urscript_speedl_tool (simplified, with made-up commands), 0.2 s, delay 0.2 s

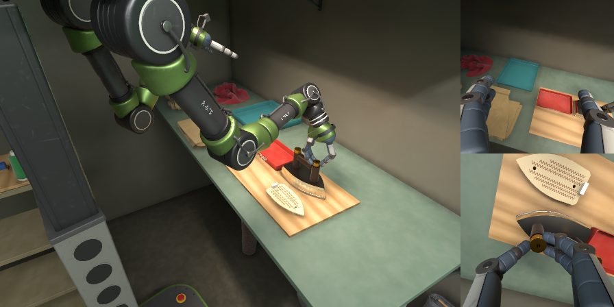R 280 602 850, -1 100 0, -81 -1 59, 17, tips 0 -18 145, 12 16 147, -12 16 146. L -44 287 1139, 65 58 50, 61 -1 -79, 126, tips 0 75 145, 12 -74 147, -12 -74 147. Base. Camera 1646, -2 55 84, 100 4 0

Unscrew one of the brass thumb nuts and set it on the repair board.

right: speedl(in_tool([-0.008, 0.000, -0.002, -0.01, -0.01, -1.99]), a=5)
right: rq_move(252)
right: set_thumb([0.000, 0.000, 0.000])
right: set_index([0.000, 0.005, -0.001])
right: set_middle([0.000, 0.000, 0.000])
left: speedl(in_tool([0.000, 0.000, 0.000, 0.00, 0.00, 0.00]), a=5)
left: rq_move(0)
left: set_thumb([0.000, 0.000, 0.000])
left: set_index([0.000, 0.000, 0.000])
left: set_middle([0.000, 0.000, 0.000])
set_base([0.000, 0.000, 0.00])
